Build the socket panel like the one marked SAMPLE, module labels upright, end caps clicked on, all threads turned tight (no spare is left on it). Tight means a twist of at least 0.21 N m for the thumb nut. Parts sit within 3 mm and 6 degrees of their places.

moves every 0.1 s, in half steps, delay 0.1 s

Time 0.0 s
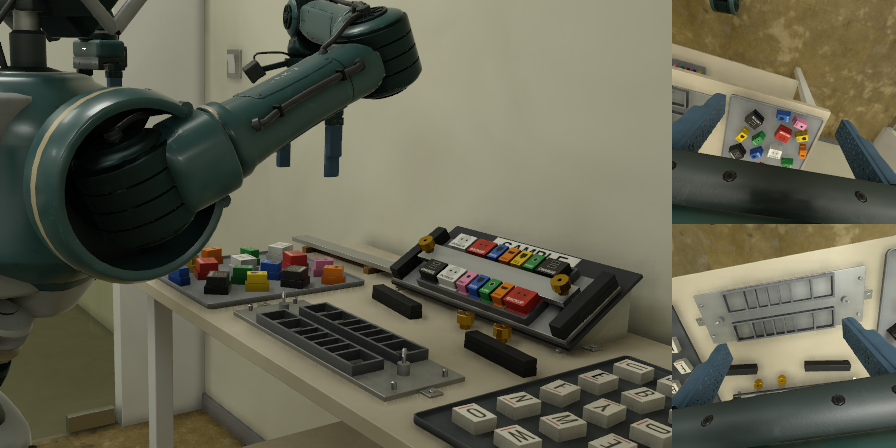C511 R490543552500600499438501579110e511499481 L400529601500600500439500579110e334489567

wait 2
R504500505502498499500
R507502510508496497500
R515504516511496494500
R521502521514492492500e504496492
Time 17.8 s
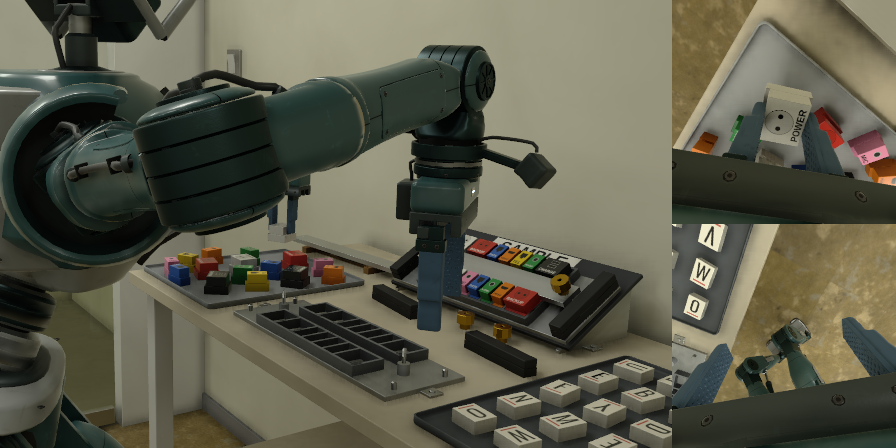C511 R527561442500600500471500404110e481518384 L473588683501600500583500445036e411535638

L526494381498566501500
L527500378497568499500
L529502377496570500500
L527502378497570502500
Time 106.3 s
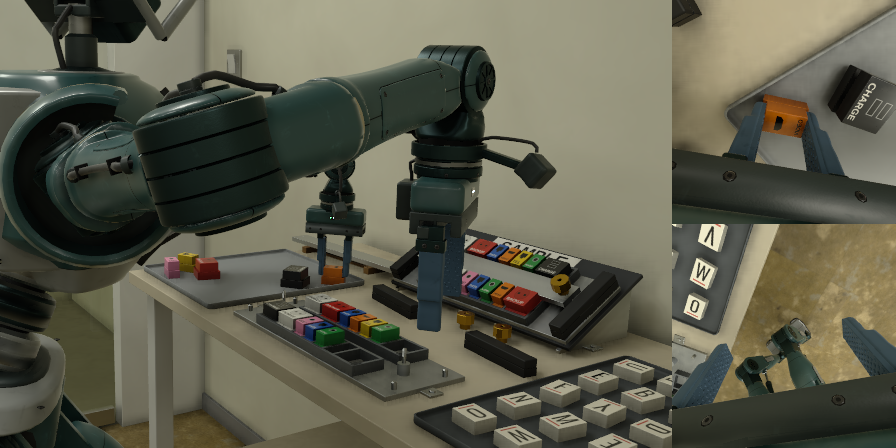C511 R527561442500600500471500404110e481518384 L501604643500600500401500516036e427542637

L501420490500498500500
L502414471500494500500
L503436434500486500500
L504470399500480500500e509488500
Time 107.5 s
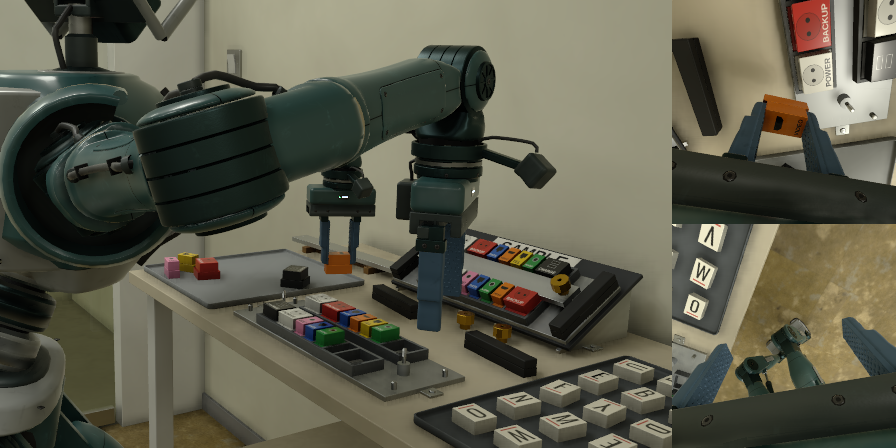C511 R527561442500600500471500404110e481518384 L503586588501600501403501477036e445542631

L505500375498474501500
L504500373500474500500e586504444
L504500373502472499500e587504434
L503500376499472498500
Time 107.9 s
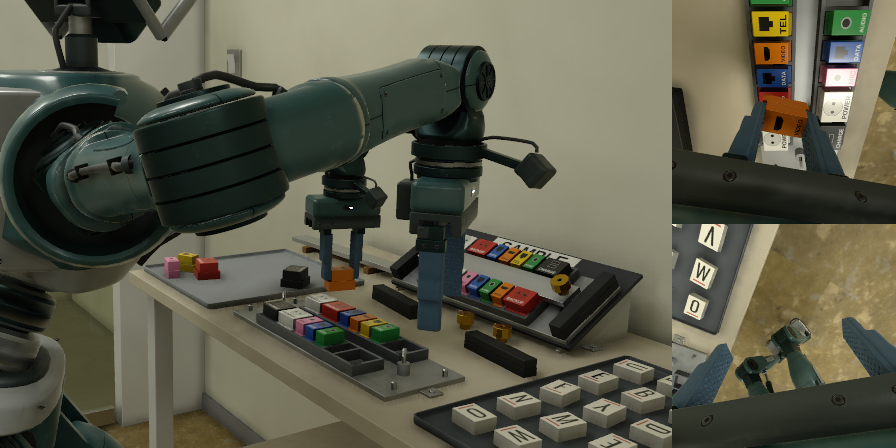C511 R527561442500600499471499404110e481518384 L504586562500600501408500460036e463544619

L503506385499476498500e573498426
L502516400499478498500e561488433
L502528432500486500500e537496456
L502536467498492501500
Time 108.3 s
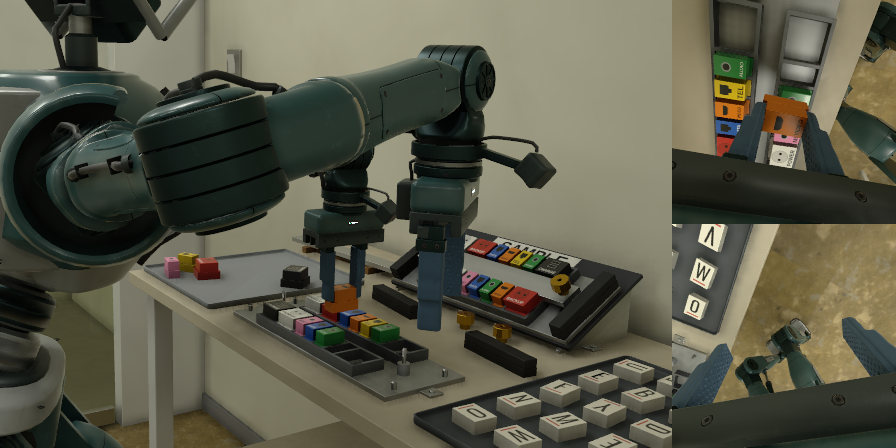C511 R527561442500600500471499404110e481518384 L504588539500600501416500445036e476543606

L501526490
L499512498
hold
hold
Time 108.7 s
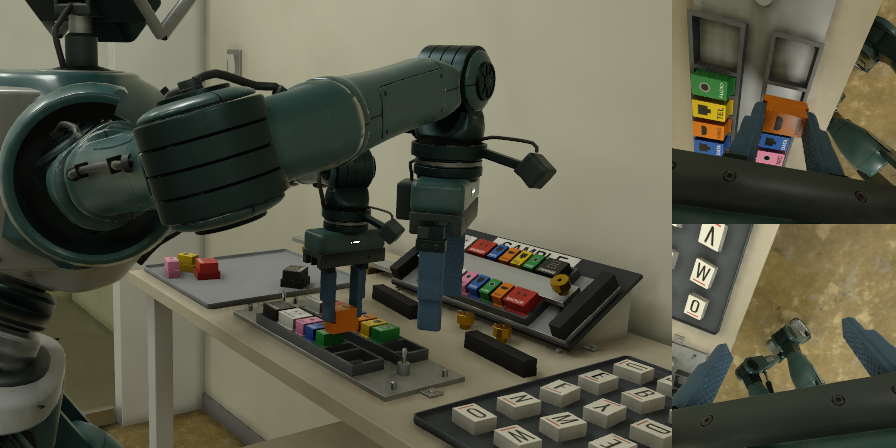C511 R527561442500600500471500404110e481518384 L504592537500600500418500443036e476545605

L501516502
L502534499499502498500
L502540499
L500534500
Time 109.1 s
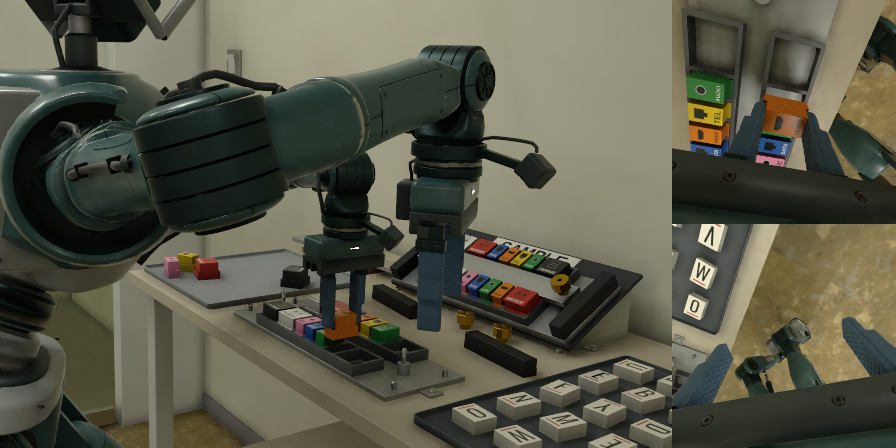C511 R527561442500600500471500404110e481518384 L505597536500600500417500444036e475548605

L500530500
L500528500
L500520500
hold
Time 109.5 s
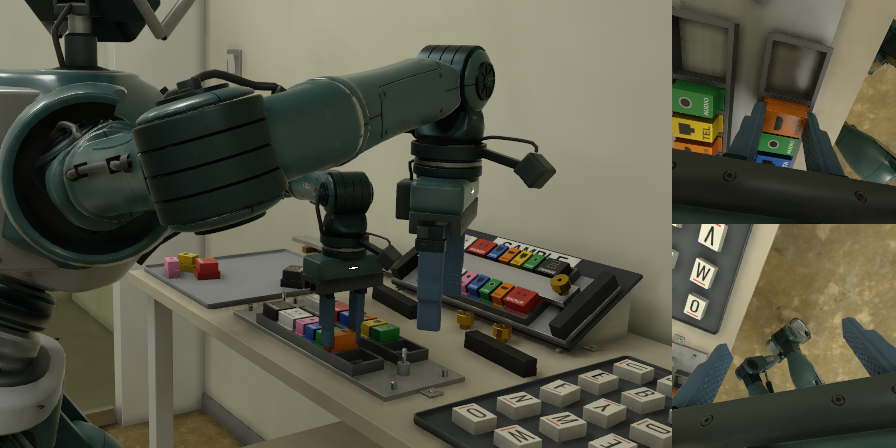C511 R527561442500600500471500404110e481518384 L505603537500600500417500444036e474550605

hold
L500500500502500499511
hold
L499500498500500500500
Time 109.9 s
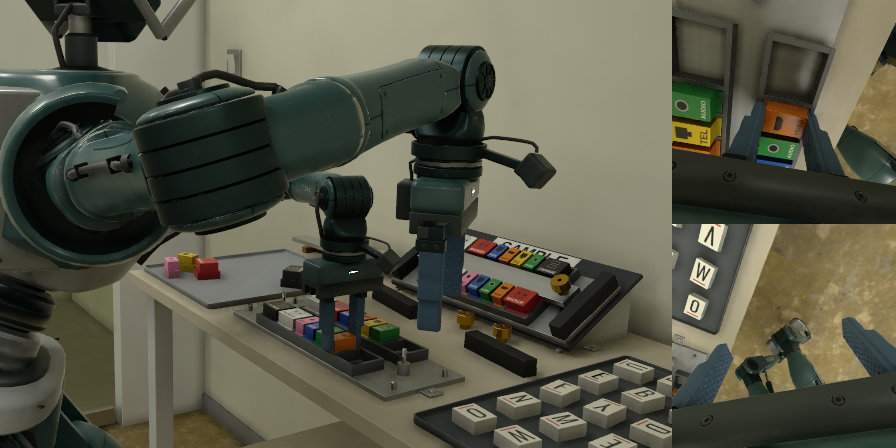C511 R527561442500600500471500404110e481518384 L505603537501600500417501444044e475550605

hold
L500484500
L503458501
L498436517500490500500
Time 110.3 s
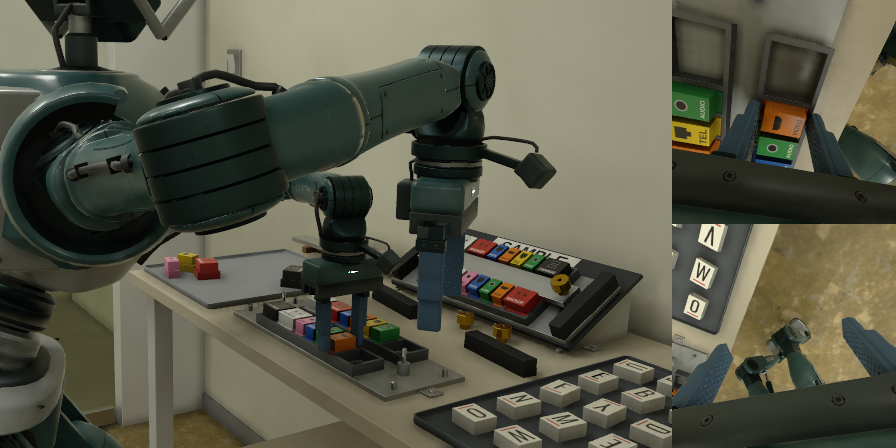C511 R527561442500600500471500404110e481518384 L505601536501600500417500444047e475549605

L492432546500470500500
L484448581500450500500
L477474610500432500500
L473494626501422502500
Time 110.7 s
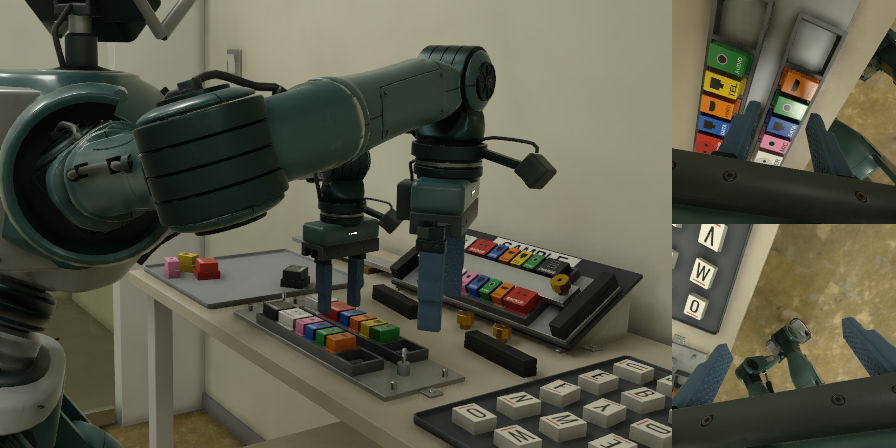C511 R527561442500600500471500404110e481518384 L502589548501600500434500425047e466544617

L472500631501418502500
L472502629501418502500
L472500629501418502500
L473500630503420501500
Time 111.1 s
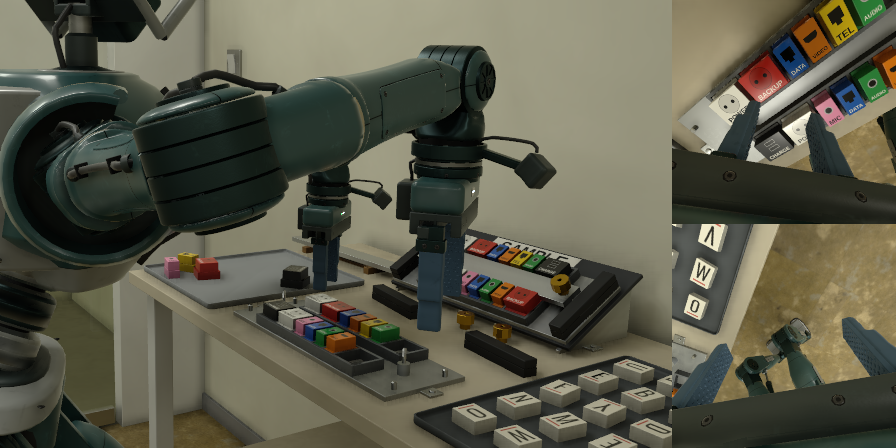C511 R527561442500600500471500404110e481518384 L497589575500600500486500401047e444542632

L472500629502420499500
L472500629502418499500
L472502629501418502500
L473500630501420502500
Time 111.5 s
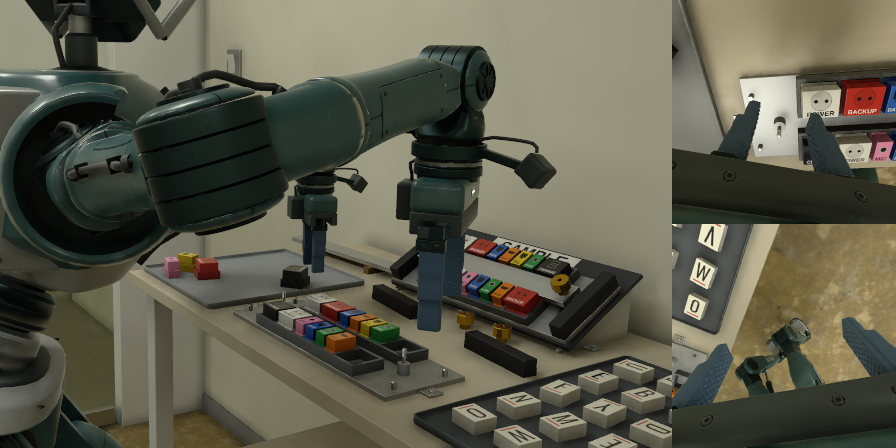C511 R527561442500600500471500404110e481518384 L491589602500600500544500410047e423539638

L473500630503420501500
L473504622503424501500
L476510611502430499500
L482522586502446499500
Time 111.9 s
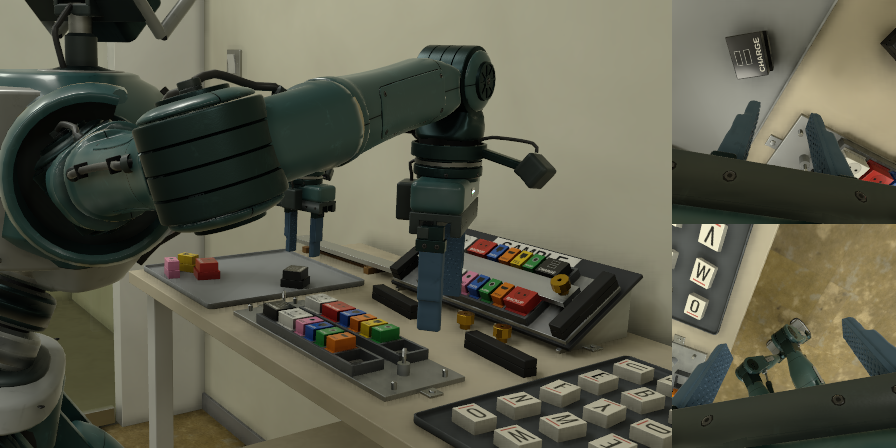C511 R527561442500600500471500404110e481518384 L485589628500600500585500447047e410536638

L488536551501468502500
L496536521501488502500
L499520505
hold
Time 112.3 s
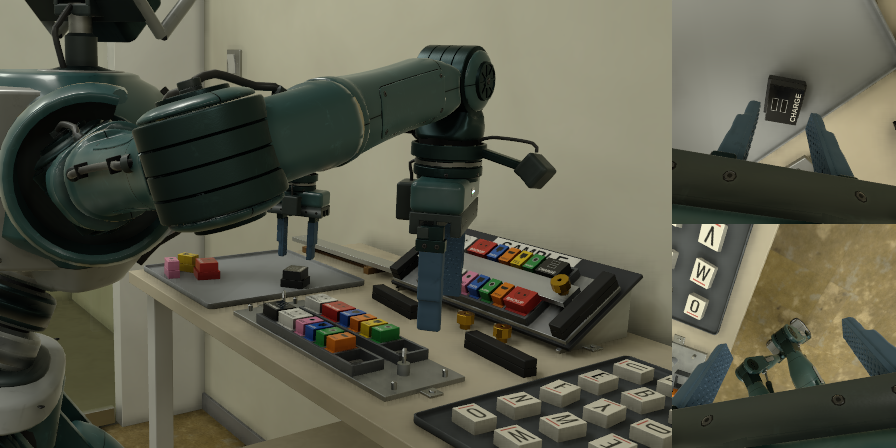C511 R527561442500600500471500404110e481518384 L483595637500600500594500466047e409536638

hold
L502500499500500500500
L501510497500498500500
L500526496500494500500
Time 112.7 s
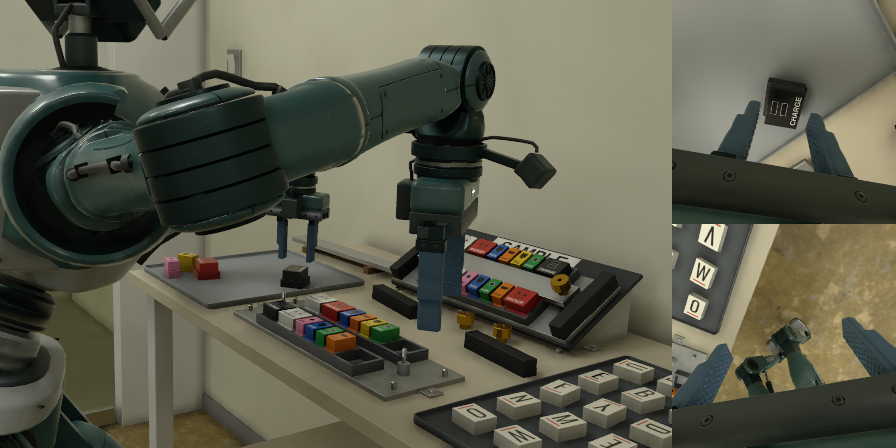C511 R527561442500600500471500404110e481518384 L483596637500600500594500467047e409536638

L497538495
L499538498
L500528500
L502514499
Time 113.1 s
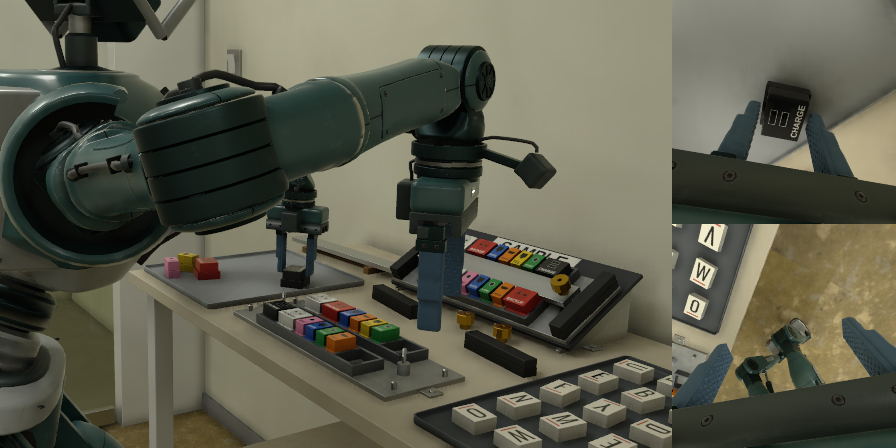C511 R527561442500600500471500404110e481518384 L483603637500600500595500469047e409537638

hold
hold
L500500500500500500479
hold
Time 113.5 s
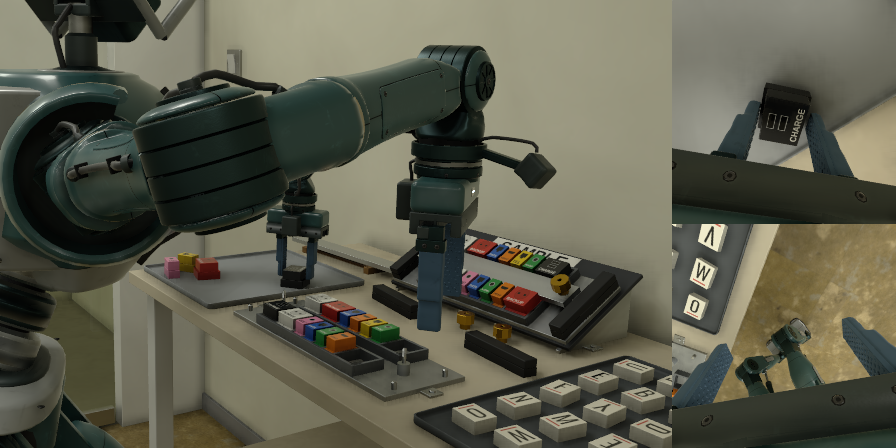C511 R527561442500600500471500404110e481518384 L483604637500600500595500469043e409537638

hold
hold
hold
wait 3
L500474500
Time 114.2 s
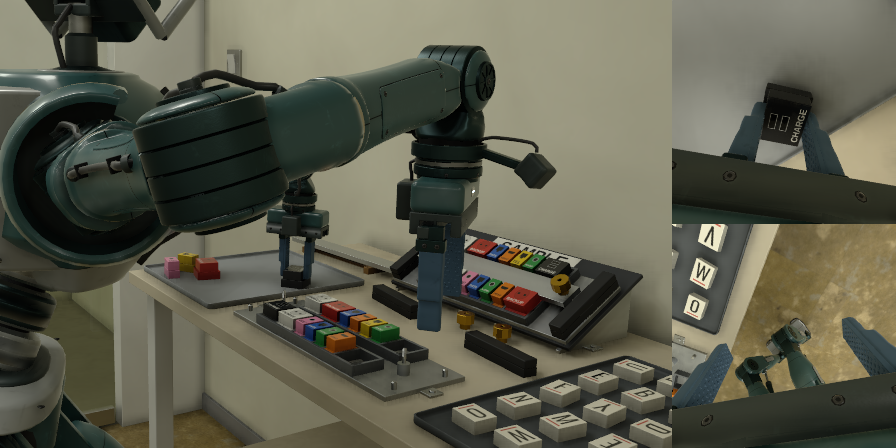C511 R527561442500600500471500404110e481518384 L483604637500600500595500469036e409537638

L502444499
L506418490500506500500
L513414474500516500500
L528438440500540500500e532494503
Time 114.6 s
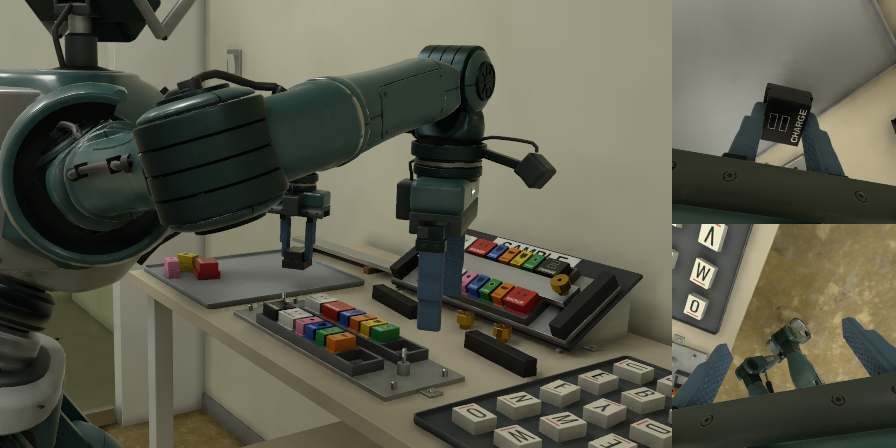C511 R527561442500600500471500404110e481518384 L484590634500600500593500464036e409536638

L543470406500562500500
L551492388498574501500
L552500385498576501500
L552502385497576499500
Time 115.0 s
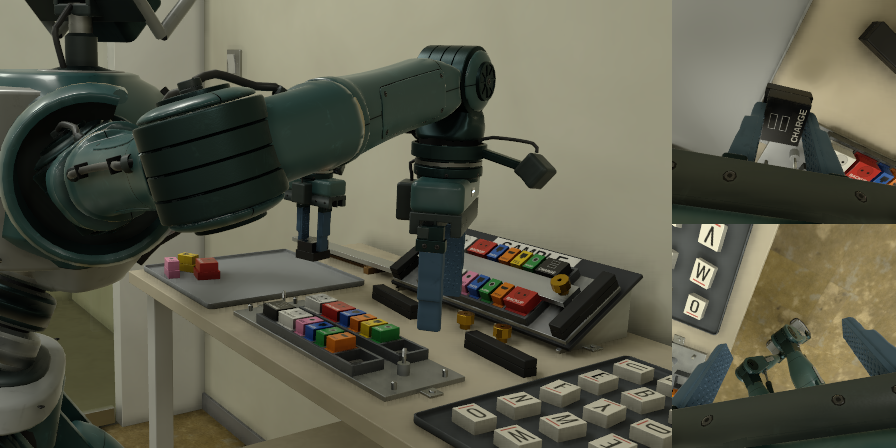C511 R527561442500600500471500404110e481518384 L494586613499600500566501425036e424538638

L554500384497576499500e592514480
L554500384497576499500e599508471
L552500385500576500500
L552500385500576500500
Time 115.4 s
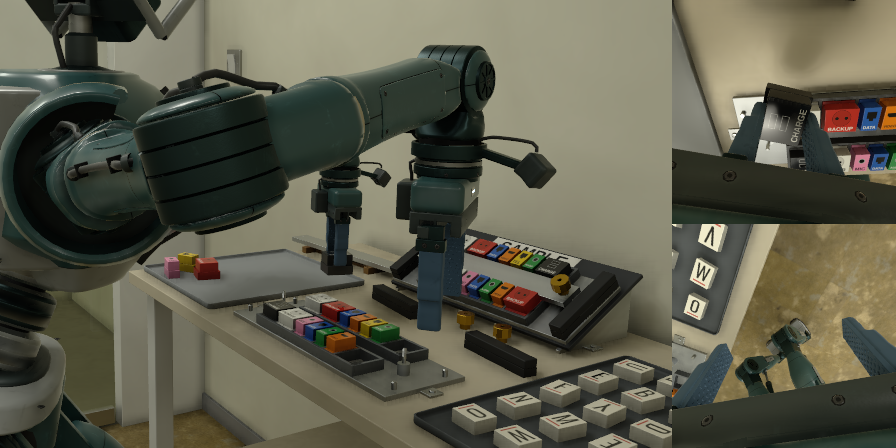C511 R527561442500600499471499404110e481518384 L505586589500600500516500401036e444540632

L552500385499576498500
L552500385497574499500
L551500383498576501500
L554500384498576501500
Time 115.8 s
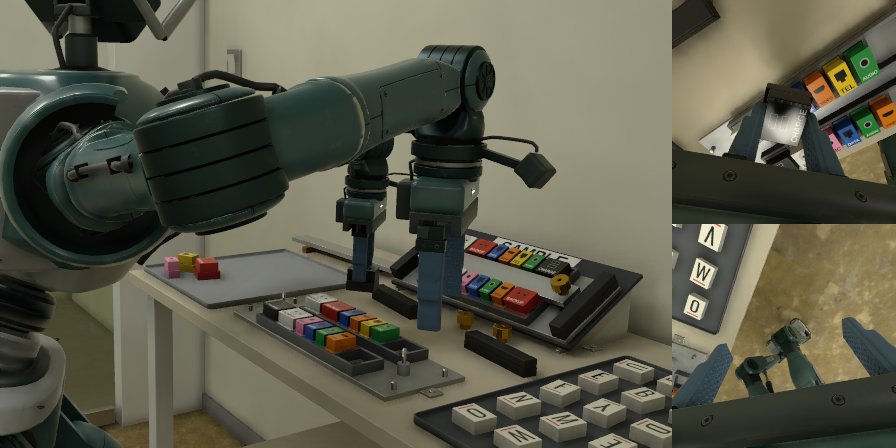C511 R527561442500600499471499404110e481518384 L515586565499600500463500407036e464542619

L552502385499576498500
L546506395499570498500
L539514411499560498500
L526528441498538501500
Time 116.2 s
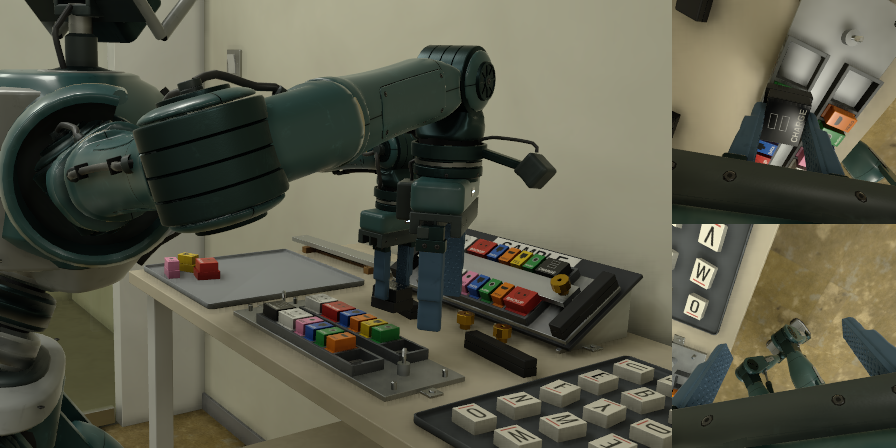C511 R527561442500600500471500404110e481518384 L525587544500600501423500437036e479542602

L514536471497520499500
L504528491
hold
hold
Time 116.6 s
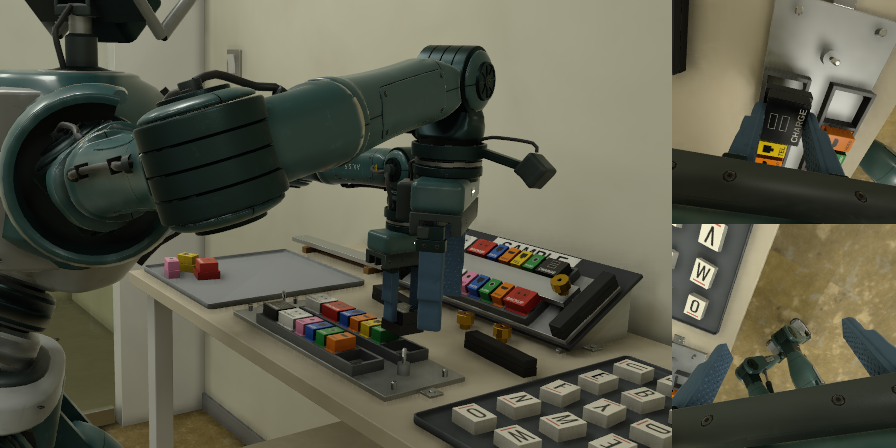C511 R527561442500600500471500404110e481518384 L527592540500600500417500444036e480544598

hold
L501516502503500501500
L502532503
L501538502
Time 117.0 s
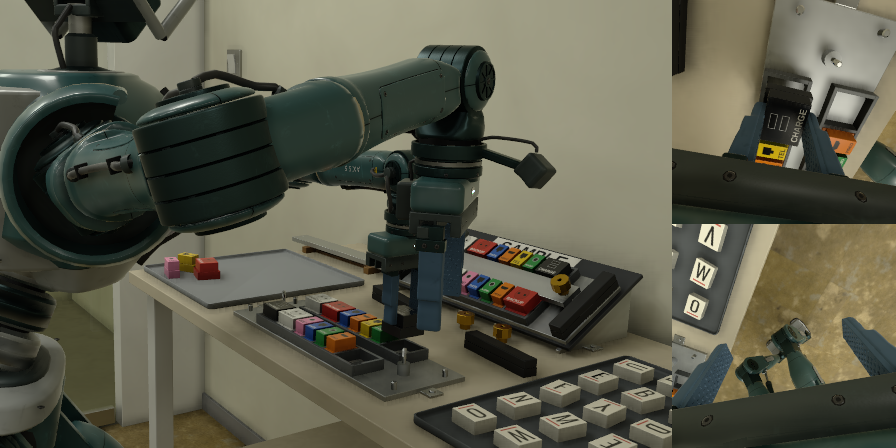C511 R527561442500600500471500404110e481518384 L527596540500600501417500444036e480545598

L500534500
L500530500
L500526500
L500516500
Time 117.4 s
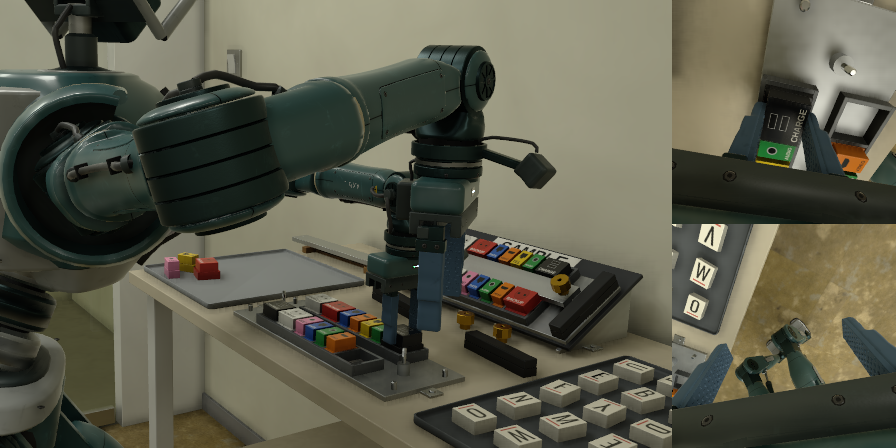C511 R527561442500600500471500404110e481518384 L527602540500600501417500444036e480548598

hold
hold
L500502500500500500511
hold
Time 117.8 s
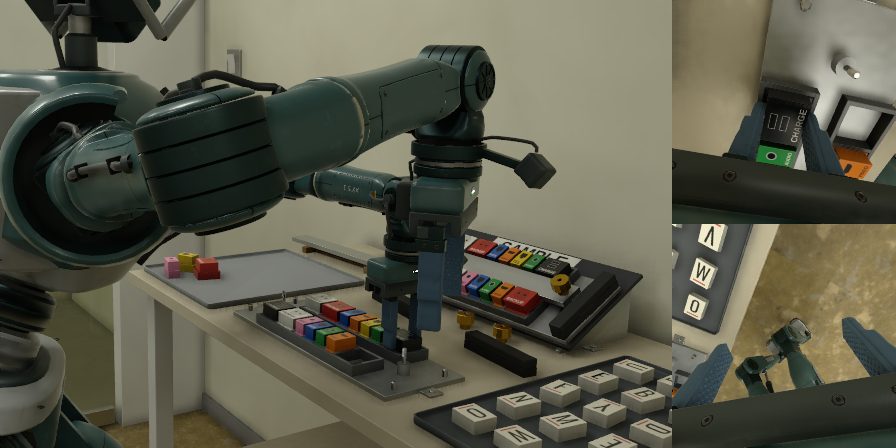C511 R527561442500600500471500404110e481518384 L527603540500600501417501444041e480549598

hold
hold
L500484500
L500460500
L491438512
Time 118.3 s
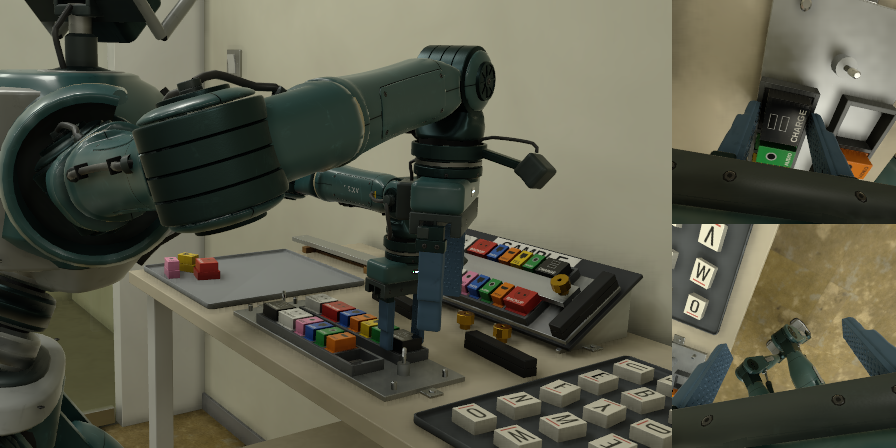C511 R527561442500600500471500404110e481518384 L527601540500600501417500444047e480547598

L473430534
L452444562501504502500
L435472583501506502500
L423494595498506501500
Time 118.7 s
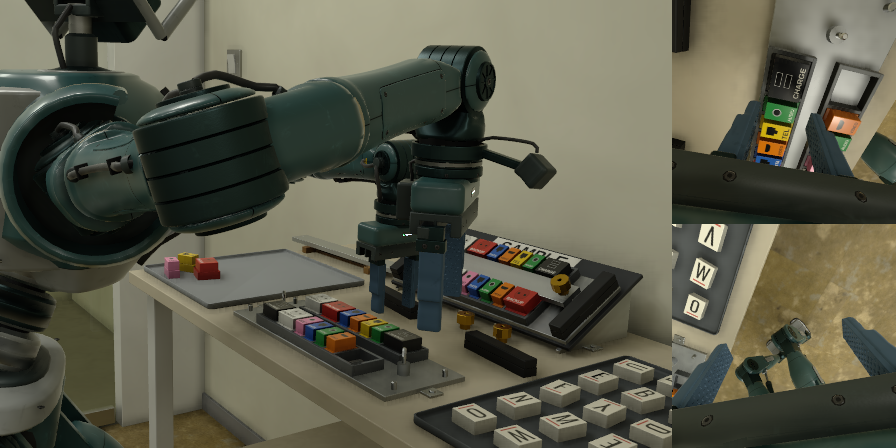C511 R527561442500600500471500404110e481518384 L520589549500600501416501445047e473542610

L419500600498506501500
L419500600501508502500
L417502601501508502500
L417502601499506503500
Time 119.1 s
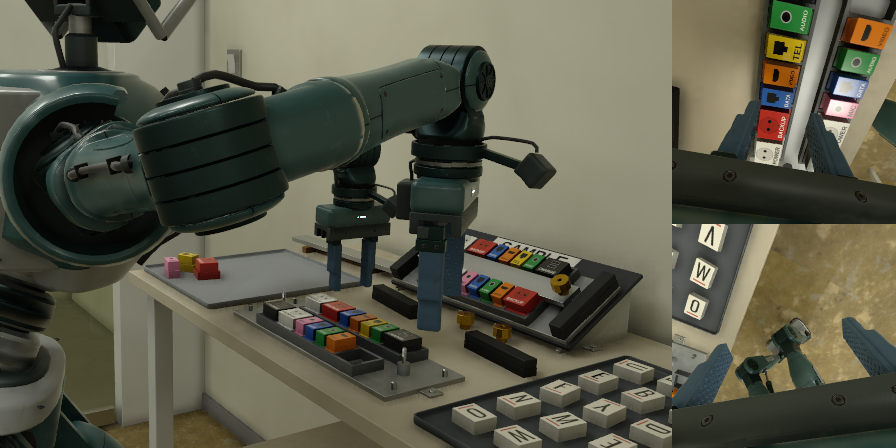C511 R527561442500600500471500404110e481518384 L504588569500600501414501449047e452542627

L420500601498506501500
L420500599500506500500
L419500600501508502500
L419500600501508502500
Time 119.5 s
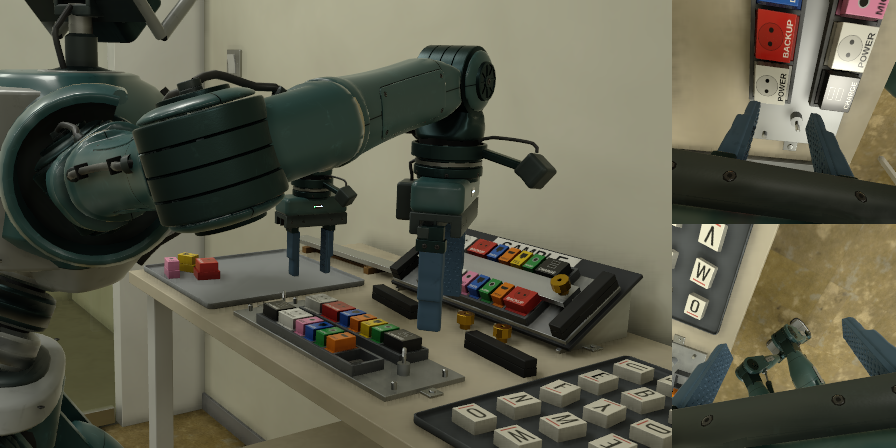C511 R527561442500600500471500404110e481518384 L487589590501600500412501453047e425538637

L419500600499506503500
L419500600498506501500
L419500600500506500500
L419500600501506502500
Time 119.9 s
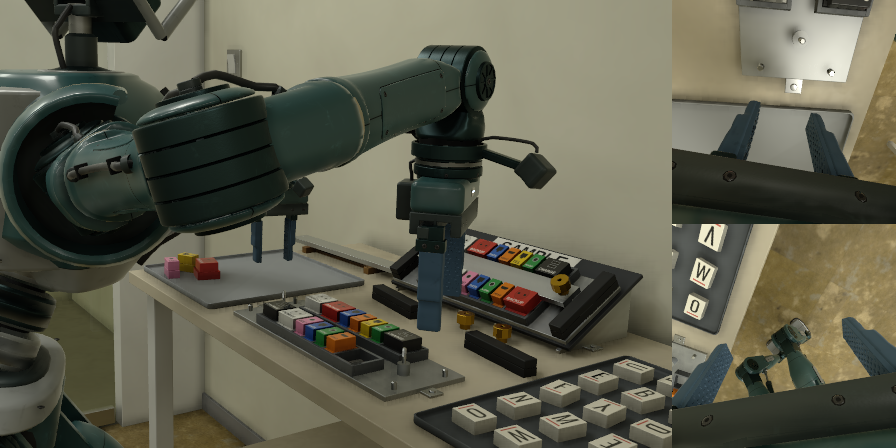C511 R527561442500600500471500404110e481518384 L470589610500600500409500458047e396531636

L419500600501506502500e393474467
L419500600500508500500
L420500599500508500500
L421504596499508503500
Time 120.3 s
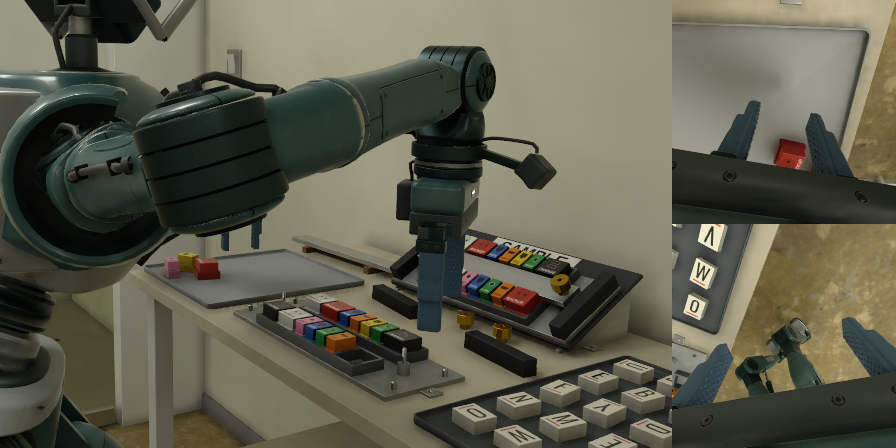C511 R527561442500600500471500404110e481518384 L453589631501600500407501462047e377525629

L428512587
L444522567500504500500e470496480
L467536539
L488534516
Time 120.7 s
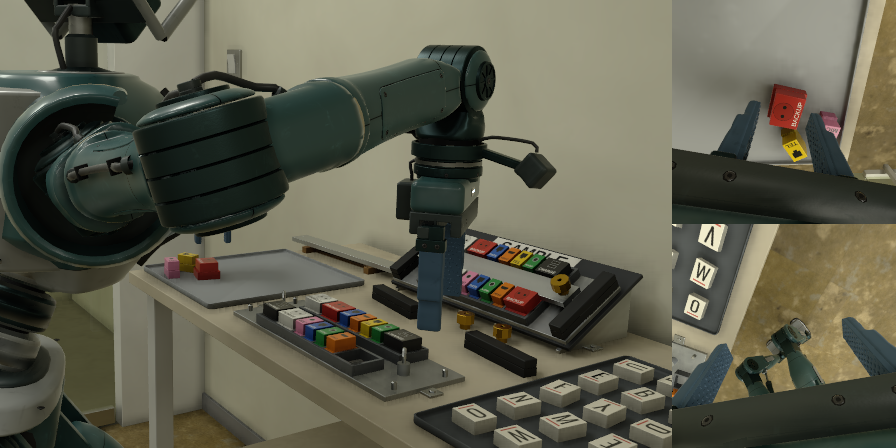C511 R527561442500600500471500404110e481518384 L440592647500600500406500465047e370524624

L498520504501502502500
hold
hold
hold
